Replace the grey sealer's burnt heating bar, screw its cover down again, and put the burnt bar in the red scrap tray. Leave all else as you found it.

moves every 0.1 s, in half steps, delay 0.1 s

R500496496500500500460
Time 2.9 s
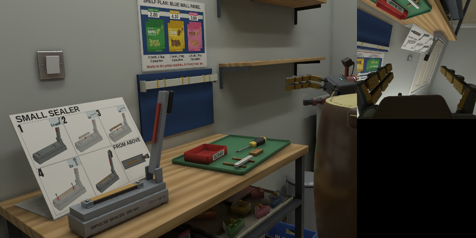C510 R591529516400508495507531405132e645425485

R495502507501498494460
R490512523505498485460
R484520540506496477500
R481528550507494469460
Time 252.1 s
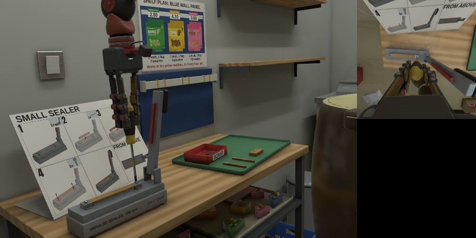C510 R465533461500600500552500585031e540397427

R506496495498388502500
R506496495500386502500
R506496495500386500500
R506496497500388500500
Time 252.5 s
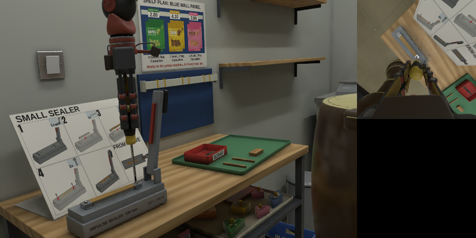C510 R466533460500600500472500596031e541396426

R506496497498388500500
R508496499498388500500
R508496499498388502500
R506496499500394502500
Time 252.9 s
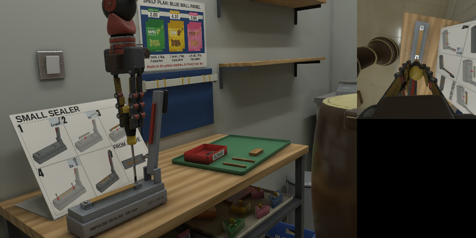C510 R466533460500600500410500544031e541396426

R504500500500432500500
R504502500500482500500
R502502498500542500500
R500502498502588500500
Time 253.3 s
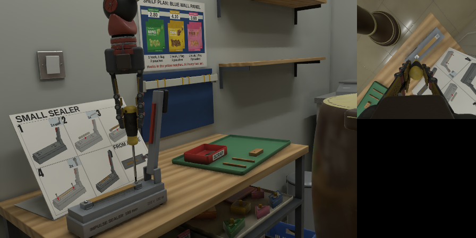C510 R467533460500600500400500496031e541396426

R500500498502610500500
R500500500502614502500
R500500500502616502500
R500500502502616502500
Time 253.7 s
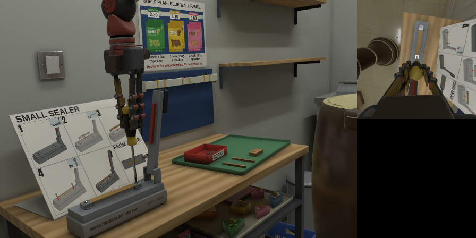C510 R466533460501600500422500563031e540397426

R500500502502614500500
R500500502502614500500
R502500502502614502500
R504500502502614502500
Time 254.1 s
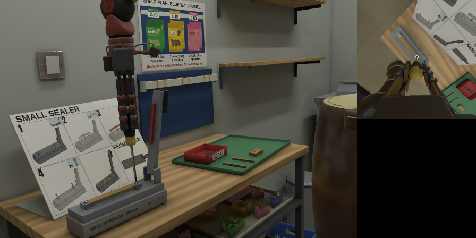C510 R465533460501600500495500600031e540397427

R504500504502614502500
R504500504502614500500
R504500502502616500500
R504500502502616500500
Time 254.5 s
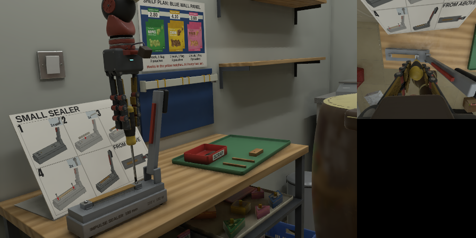C510 R465533461500600500570500571031e540398427

R506500501502614500500
R508500501502614500500
R508500499502614500500
R508500499502614500500
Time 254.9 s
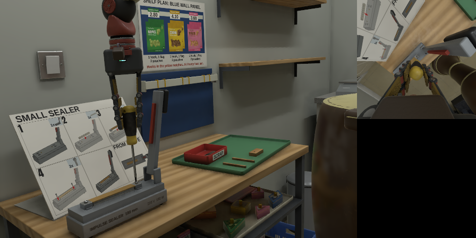C510 R466534462500600500600500496031e540397427

R508500499502614500500
R508500497502616500500
R506500497502616500500
R506500495502614500500
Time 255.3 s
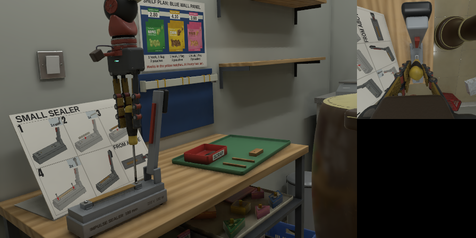C510 R467534462500600500564500423031e541397427

R506500495502614500500
R506500495502606500500
R504500498502568500500
R504500498500528500500
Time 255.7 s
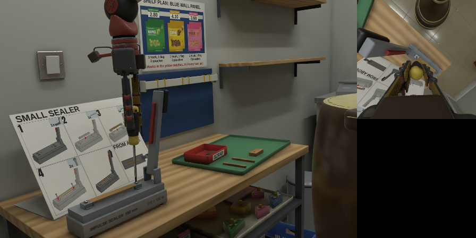C510 R467534461500600500489500401031e541397427

Re486496505
hold
hold
R504496498
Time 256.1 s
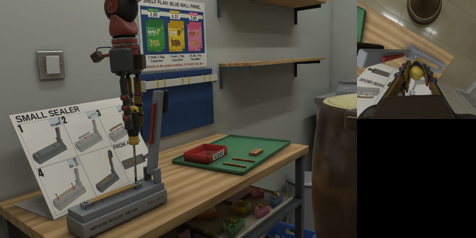C510 R467534461500600500477500403031e540396427

R504492500500492502500
R504492500500454502500
R502492502498412500500
R500494502498392500500
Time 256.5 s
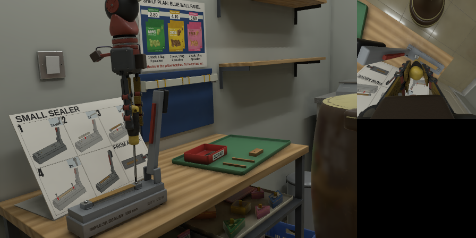C510 R467533461500600500491500400031e541396427

R500496502498388502500
R500496500500388502500
R500496500500388500500
R500494498500386500500
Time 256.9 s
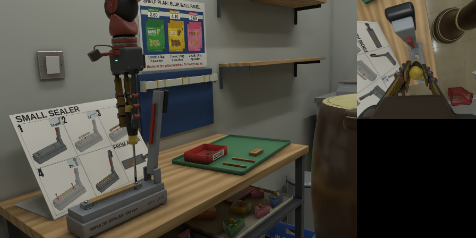C510 R467533462500600500566500425031e541396427

R500496498498386500500
R500496498498388500500
R500496498498388500500
R502496498498388502500
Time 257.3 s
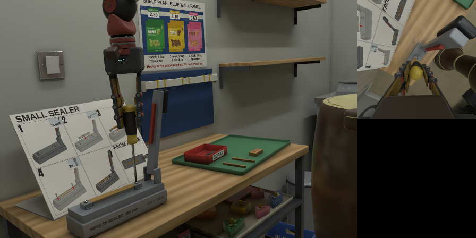C510 R466533462500600500600500498031e540396427

R502496496498388502500
R502496496500388500500
R502496496500386500500
R504496496498386500500
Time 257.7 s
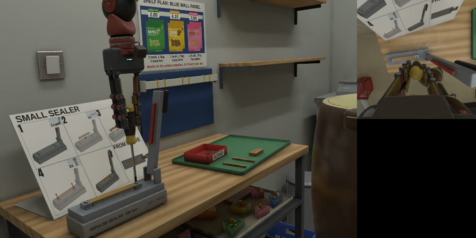C510 R466533461500600500569500572031e540396427

R504496496498388502500
R506496495498388502500
R506494495500388500500
R506494495500386500500
